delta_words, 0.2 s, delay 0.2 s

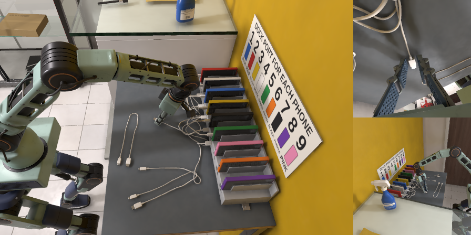R -34 775 593, -32 94 15, -43 0 -91, 25. Base. Camera 802, 3 79 61, 100 -4 0

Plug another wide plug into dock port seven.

R down 2 tipaway 0 close 25
